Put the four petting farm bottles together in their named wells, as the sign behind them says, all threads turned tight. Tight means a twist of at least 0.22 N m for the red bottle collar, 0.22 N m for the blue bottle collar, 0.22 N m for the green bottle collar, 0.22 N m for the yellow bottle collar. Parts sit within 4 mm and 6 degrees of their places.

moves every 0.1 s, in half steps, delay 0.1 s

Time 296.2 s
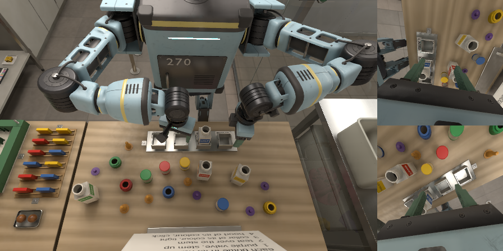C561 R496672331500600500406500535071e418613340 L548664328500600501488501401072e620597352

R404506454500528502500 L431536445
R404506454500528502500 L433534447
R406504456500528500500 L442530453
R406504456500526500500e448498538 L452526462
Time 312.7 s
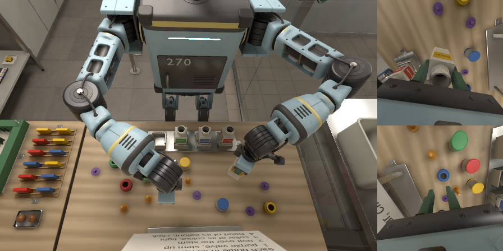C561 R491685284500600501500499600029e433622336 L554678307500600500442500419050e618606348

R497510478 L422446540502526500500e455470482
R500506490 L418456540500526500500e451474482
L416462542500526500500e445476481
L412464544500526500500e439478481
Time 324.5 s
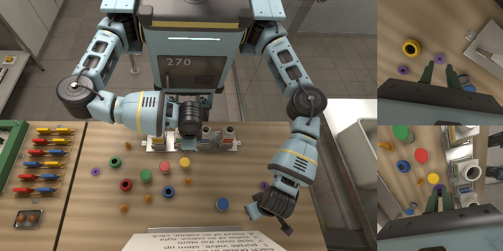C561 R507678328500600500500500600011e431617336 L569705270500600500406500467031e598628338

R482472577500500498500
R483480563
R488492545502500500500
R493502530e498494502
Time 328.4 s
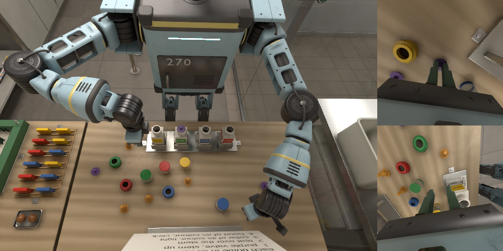C561 R460681331500600500500500600030e388618360 L569714270500600500406500466011e595632338

R404528468 L485442527500482500500
R404526468 L474430543500474500500
R402528468 L463434566500468500500e547442516
R404530468 L454448580500466500500e541446516
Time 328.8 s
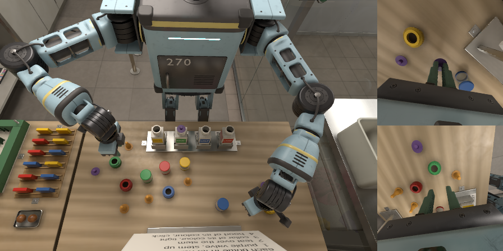C561 R439687323501600500500500600030e379620371 L566702276500600500411500455011e603623340

R406532468500500502500 L450456586502466500500e535454514
R413538470 L448466591502466500500e525466511
R429542473 L448464591500466500500e517466511
R447546480 L446462591500466502500e508466510
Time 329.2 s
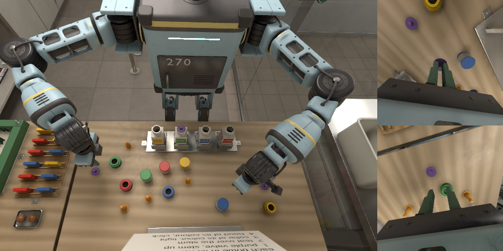C561 R419695316500600500500500600030e375622378 L555691294500600500425500433011e611613343

R470546491 L446466593502466502500e500470504
R488538497 L446466591502466500500e494472500
R496522496 L446464591502466500500e486470499
R500510498 L446464591502466500500e480470497
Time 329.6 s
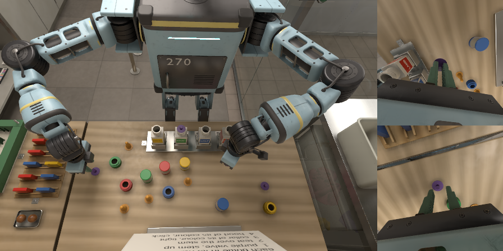C561 R411704313500600500500500600030e375625378 L544683314500600499445499416011e612606344

L446464589502466500500e474470493
R500502502 L450468584500466500500e470472491
L455472576500470500500e468474493
L463476562500476502500e468476495
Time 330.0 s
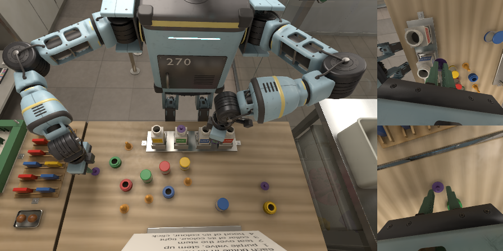C561 R411706313500600500500500600030e375625378 L532675334500600500468500405011e606599343

L472490547502482502500
L482502533502488500500
L491504514
hold
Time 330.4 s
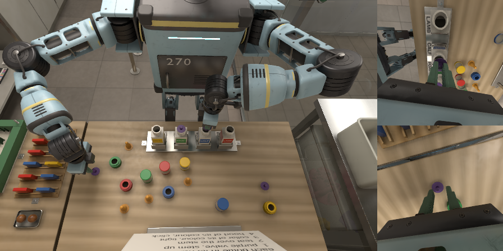C561 R411705313500600500500500600030e375625378 L526672345500600500482500402011e600596342

L500504500
hold
hold
hold
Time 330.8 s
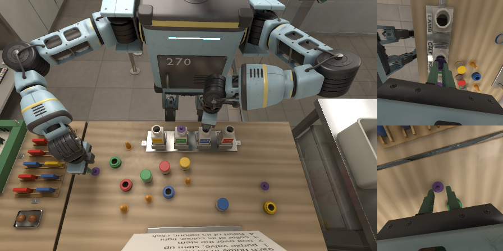C561 R411705313500600500500500600030e375625378 L525673345500600500482500402011e599596342

L500512498
L502524498
L502526500
L500520500
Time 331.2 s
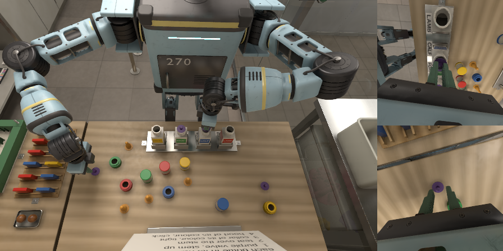C561 R411705313500600500500500600030e375625378 L526676345500600500482500402011e599597341

L500516500
L500514500
hold
hold
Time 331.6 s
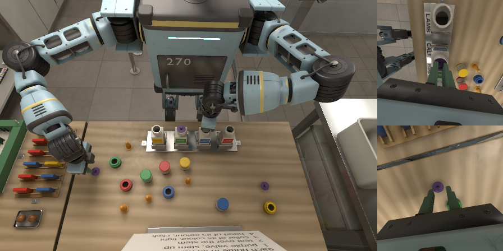C561 R411705313500600500500500600030e375625378 L526680345500600500482500402011e599600340

L500502500500500500511
hold
hold
hold
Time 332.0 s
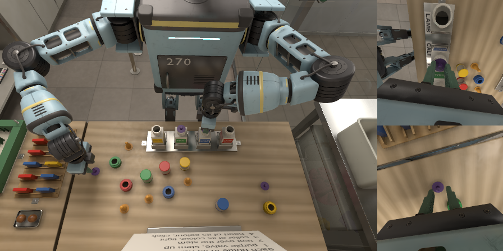C561 R411705313500600500500500600030e375625378 L526680345500600500482500402022e599600340

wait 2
R504514494 L500480500
R506528490 L502464500500500500508
R506532492 L508462494500498500500
R504530494 L519468485500494500500
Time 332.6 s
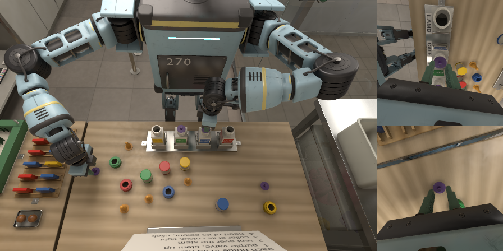C561 R411709312500600500500500600030e376626376 L526675345500600500482500402030e600598341

R502524496 L535486472500490500500e537490516
R502518500500500500479 L550506460500488500500e547502518
L562524451500486500500e555518519
L570534445500484500500e557526521
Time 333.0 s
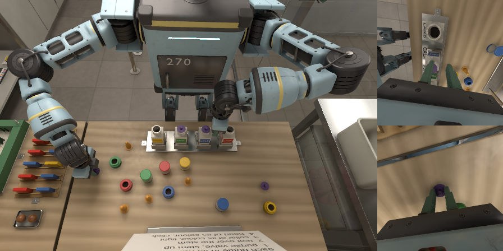C561 R412714311500600500500500600014e378628374 L535673338500600500490500400030e607596345

L571538443500484500500e553526524
L571540443500484500500e547528522
R500500500500500500497 L573540443500482500500e543526520
R500498500 L574540445500482500500e537526518
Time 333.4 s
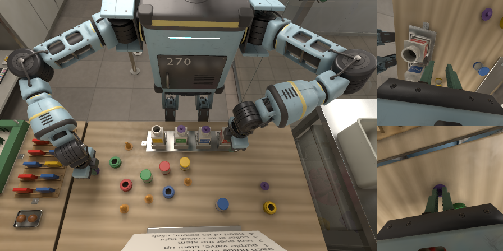C561 R412714311500600500500500600011e378628374 L551682325500600500503500400030e619602350

R506484502 L573538443500484500500e531524519
R514466505 L571536441498484500500
R535460518 L571540443498482500500
R553458530 L573542443500482498500
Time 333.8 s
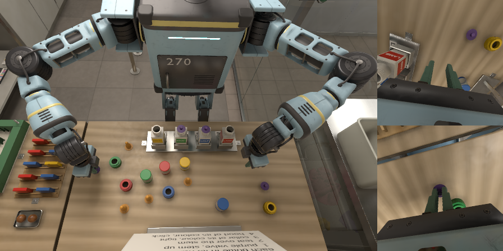C561 R414709312500600500500500600011e377627375 L567690312499600500516500401030e626608354

R566452535 L572538445500484498500
R574450539 L568536447500484500500
R578450538e507480486 L560532451498486500500
R578452538 L550530460498488500500
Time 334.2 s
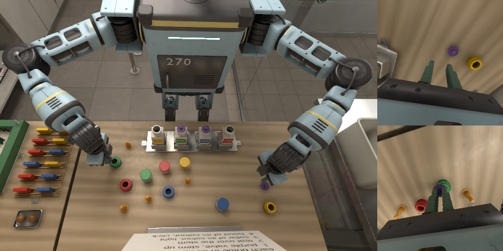C561 R429698321500600500500500600011e377624375 L582699300500600501528501404030e629614355

R576452539 L535526472500492500500
R578452540 L519524483500496500500
R578450540500500498500 L510514490e496502494
R578450538 L504508498498498498500
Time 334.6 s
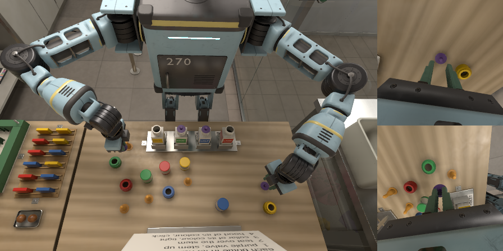C561 R446688330500600500500500600011e380621370 L589705295499600501533501406030e628618354

R578452540e534476456
R576450539 L498498500500500500500
R574452539 L500500500
R568460535 L500502500
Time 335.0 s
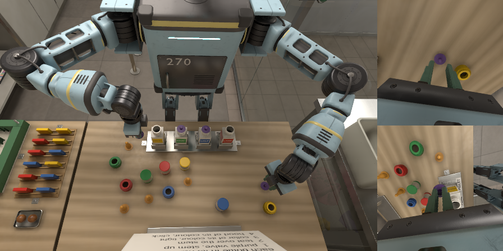C561 R463677339500600500500500600011e387616361 L589705295500600500534500406030e627618354

R559468529
R549480526
R535498518
R520514509
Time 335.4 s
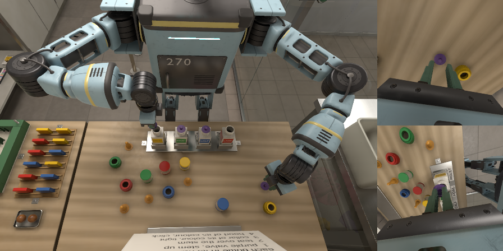C561 R475671345500600500500500600011e397613352 L589705295500600500534500406030e627618354

R508516504
hold
R500504500
R500502500
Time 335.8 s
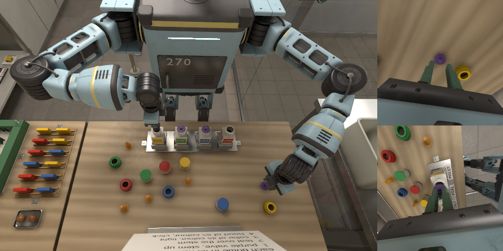C561 R477673346500600500500500600011e399614350 L589705294500600500534500406030e627618354

hold
hold
R500514498
R502526498
R502526498e502508498
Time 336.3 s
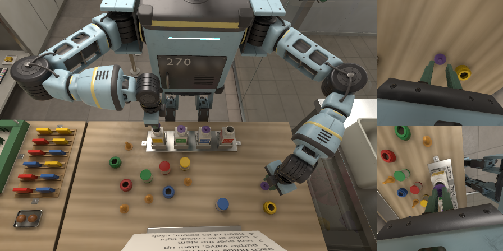C561 R477675346500600500500500600011e399615350 L589705295500600500534500406030e627618354

R500520498
R500518500
R500516500
hold
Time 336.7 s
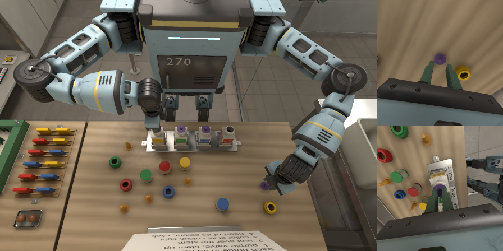C561 R477680346500600500500500600011e400617350 L589705295500600500534500406030e627618354

hold
R500502500500500500511
hold
hold
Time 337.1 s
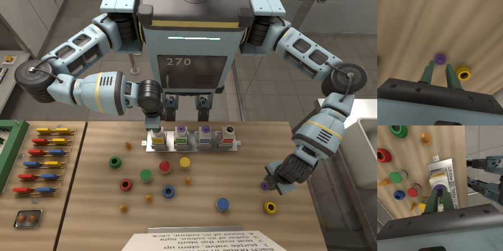C561 R477680346500600500500500600020e400618350 L589705295500600500534500406030e627618354

hold
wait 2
R500482500 L500514500
R500462498500500500520 L500528500
R497458488 L500534500
